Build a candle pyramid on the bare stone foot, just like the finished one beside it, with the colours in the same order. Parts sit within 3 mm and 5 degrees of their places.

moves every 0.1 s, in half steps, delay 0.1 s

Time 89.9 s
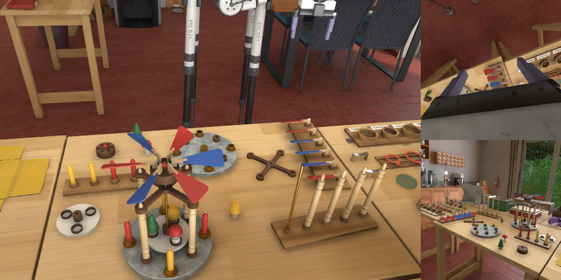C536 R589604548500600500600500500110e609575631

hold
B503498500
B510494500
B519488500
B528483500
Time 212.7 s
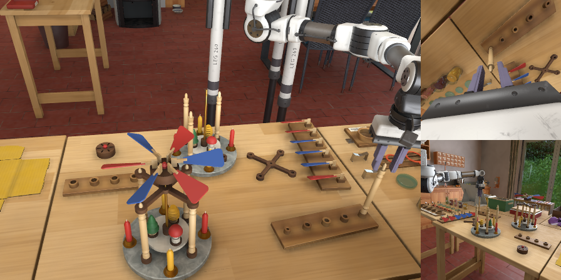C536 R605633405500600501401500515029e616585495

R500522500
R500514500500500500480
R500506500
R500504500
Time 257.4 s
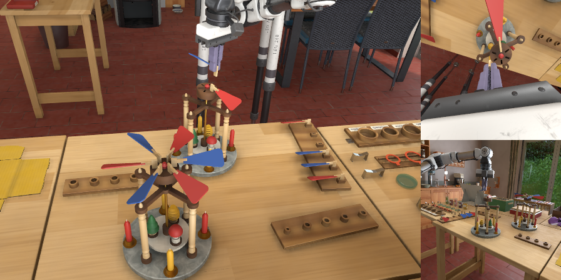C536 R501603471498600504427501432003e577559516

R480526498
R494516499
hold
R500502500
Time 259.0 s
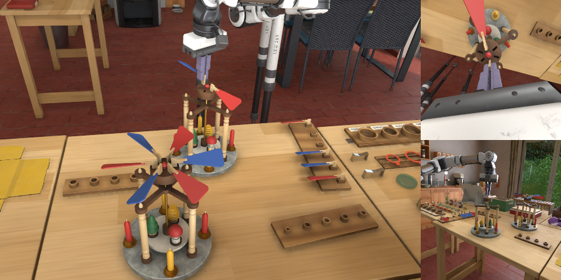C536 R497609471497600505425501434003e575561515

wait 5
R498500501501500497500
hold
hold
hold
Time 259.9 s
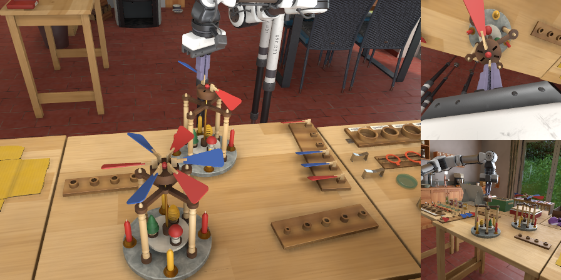C536 R496609471498600506425502434003e575561514

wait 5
R500502500
R500506500
R500510500
R500512500498500501500
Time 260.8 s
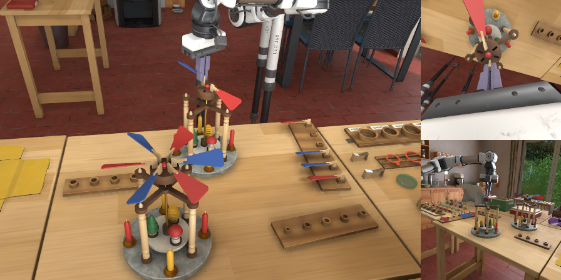C536 R496610471498600506425502434003e575562514

R498512501496500500500
R499510503
R499508503498500501500
hold
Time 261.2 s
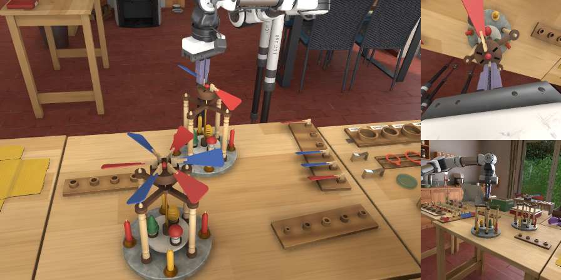C536 R496612471498600503425500434003e576562514

hold
hold
hold
hold
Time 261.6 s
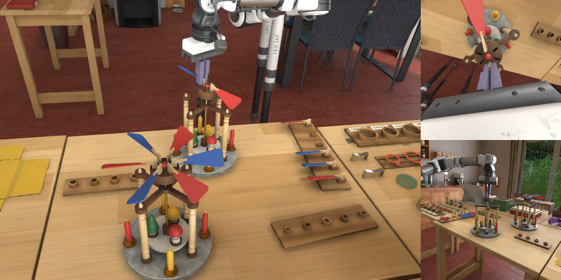C536 R496612471497600503425500434003e576562515

R500500500500500500510
R500500500500500500509
hold
hold
R500490500
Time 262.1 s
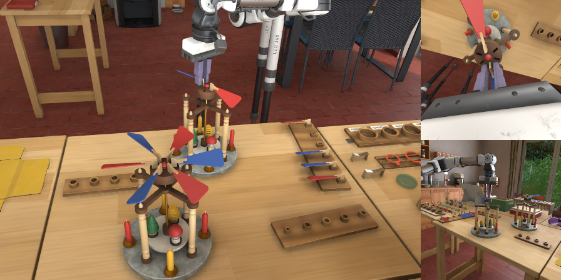C536 R496612471497600503425500434012e576562515

R500470500
R512458500
R532468499499496498500
R562484497499490498508
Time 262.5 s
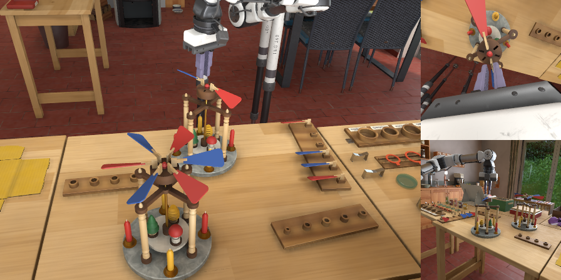C536 R499606471498600503426500433012e577559517

R587496495499484498500
R604508496501480497500
R607524497501476497500
R604538496501474497500e563522543
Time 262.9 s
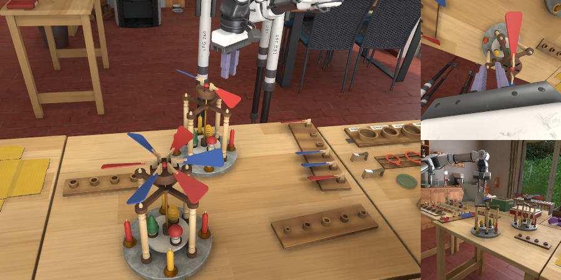C536 R520607470499600502436501423020e590559526

R601548495500472496500
R598554495500470496500
R596556494500468496500
R596558494500468496500
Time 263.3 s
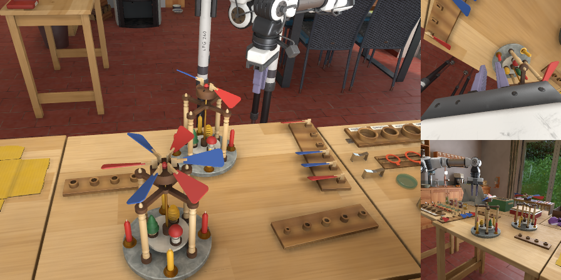C536 R542619469501600502455502411020e602564535

R594560495500468496500
R594560495498468497500
R592560496498468497500
R592562496498468497500
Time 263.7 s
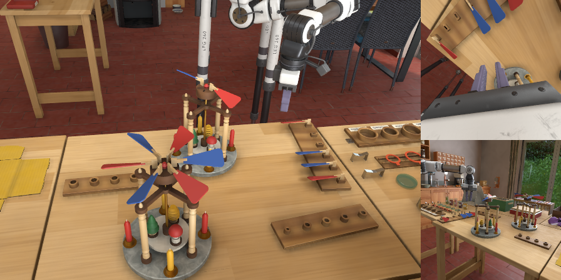C536 R562632468503600502478502402020e610569543

R591562495498470497500
R592562496498472497500e524534527
R592564496498474497500
R587566495498478497500
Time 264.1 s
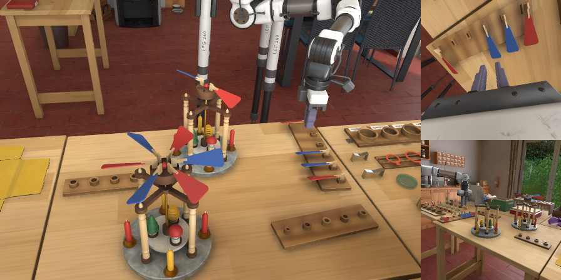C536 R582646467505600501500501400020e615576550

R575564495499482498500
R557556497499486498500
R535546499499492498500
R516530499499496498500
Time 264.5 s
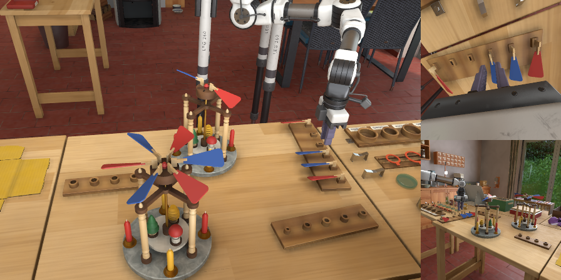C536 R595658466506600501510501401020e617583551

R504514500
hold
hold
hold
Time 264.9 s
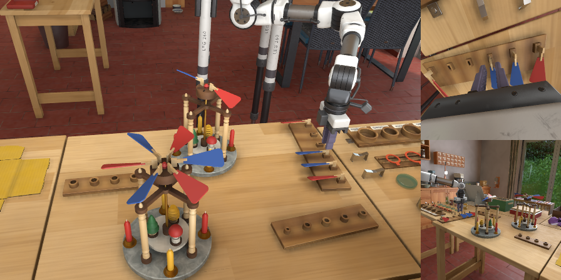C536 R595660466506600501511501401020e617583551

R502512499
R502524499
R502530499
R502528499502500499500
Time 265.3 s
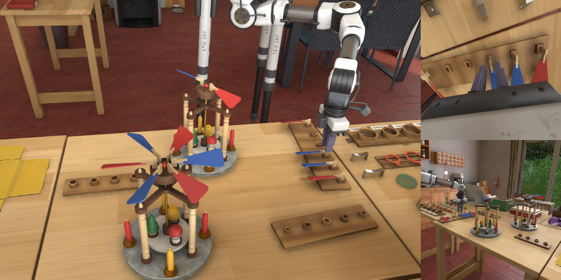C536 R596664466506600501511501401020e617586551

R500520500
R500512500500500500480
R501508502
hold
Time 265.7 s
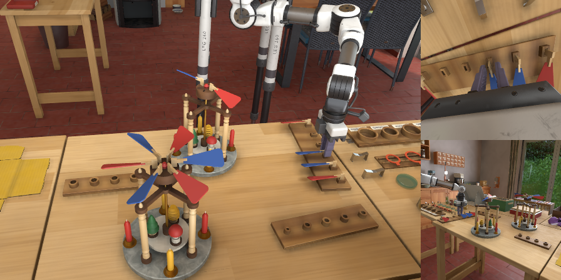C536 R596668466506600502511501401015e617587550

R500502500
hold
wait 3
R499482498
R496462498500504500500
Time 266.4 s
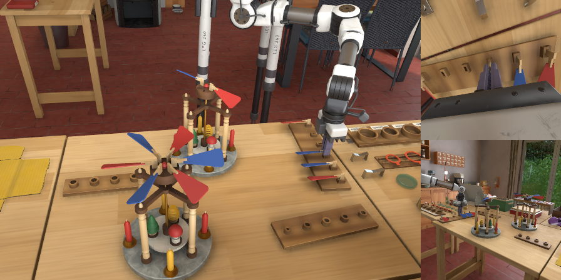C536 R596668466506600502511501401003e617587550

R481446500501516502500
R462438503503530501500
R442432501503548501500
R427430501504566502500
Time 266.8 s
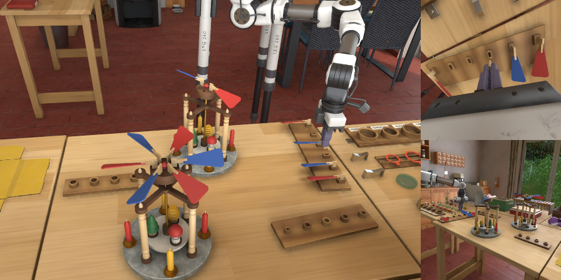C536 R590655466506600502495502400003e616580550

R420432501505578504500
R418432502505584504500
R418434502504590502500e481482474
R418436502504594502500e480486472
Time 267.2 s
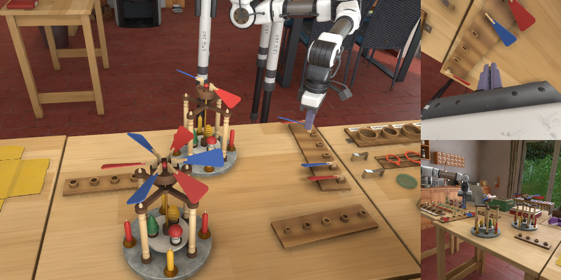C536 R573640467505600501439504421003e612574545

R418438502505598504500e478488469
R421440502505598504500e478490469
R423442501504598502500
R422442500502598503500
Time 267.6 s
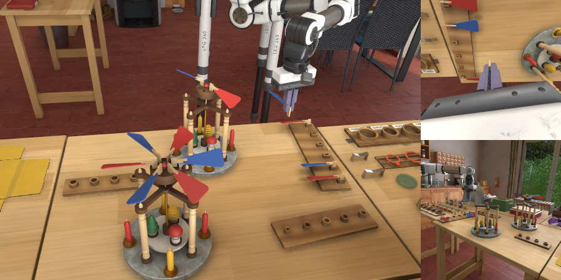C536 R555626467503600501402503482003e607571538

R420440501502598503500
R417442503502596503500
R411446502501594502500
R408450501501592502500
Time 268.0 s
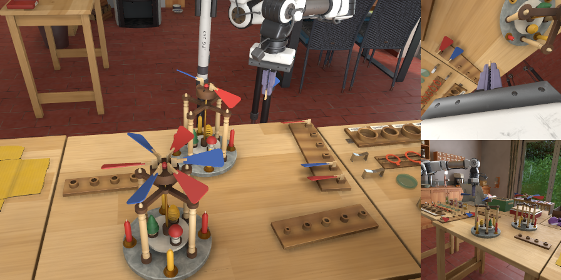C536 R538614467502600501415501553003e599569529

R404458501501586502500
R402468502501578502500
R407486502501564502500
R418502502499548503500
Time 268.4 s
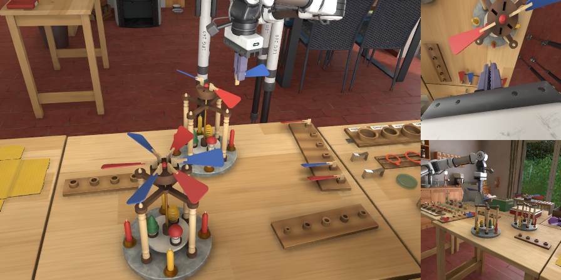C536 R517605468501600501462500592003e586568518

R443514500499530503500
R468516499500514500500
R487510499500506500500
hold
